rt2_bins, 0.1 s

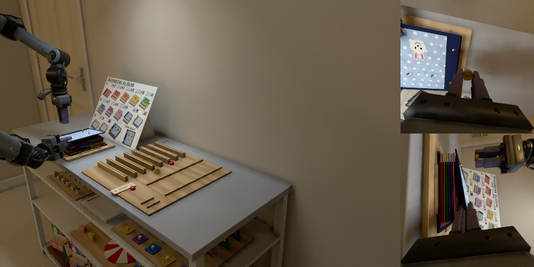R 333 -11 71, 86 51 -6, 0 11 99, 6. L 392 153 111, 0 0 -100, -1 100 0, 23. Base. Camera -158 -1316 555, 66 67 -34, 71 -70 -1

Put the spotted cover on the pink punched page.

0 128 128 128 128 128 128 254 122 122 127 128 128 128 204 128 128 128
